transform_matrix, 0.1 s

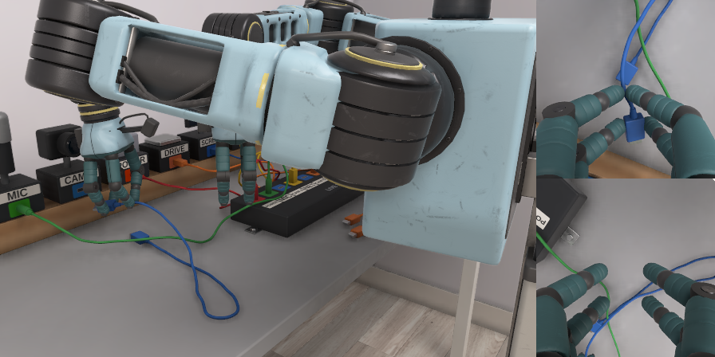R 342 25 109, 0 0 -100, -58 81 0, 31, tips 19 -24 131, 19 24 131, -19 24 131, -19 -24 131. L 537 70 72, -15 -5 -99, -30 95 0, 0, tips 18 7 130, 19 -9 129, -19 -6 129, -19 25 134. Base. Camera -56 621 369, 47 -82 -32, -87 -50 0
right matrix: -0.814 -0.580 0.000 0.342 -0.580 0.814 0.000 0.025 0.000 0.000 -1.000 0.109; gripper: 0.031; thumb: 0.019 -0.024 0.131; index: 0.019 0.024 0.131; middle: -0.019 0.024 0.131; ring: -0.019 -0.024 0.131
left matrix: -0.941 -0.303 -0.147 0.537 -0.300 0.953 -0.046 0.070 0.154 0.001 -0.988 0.072; gripper: 0.000; thumb: 0.018 0.007 0.130; index: 0.019 -0.009 0.129; middle: -0.019 -0.006 0.129; ring: -0.019 0.025 0.134
base: 0.000 0.000 0.000

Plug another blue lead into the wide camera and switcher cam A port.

right matrix: -0.813 -0.582 -0.001 0.342 -0.582 0.813 0.000 0.025 0.000 0.001 -1.000 0.109
left matrix: -0.941 -0.304 -0.147 0.537 -0.300 0.953 -0.047 0.070 0.154 0.000 -0.988 0.072; thumb: 0.018 0.001 0.128; index: 0.019 0.001 0.126; middle: -0.019 0.011 0.120; ring: -0.019 0.011 0.130
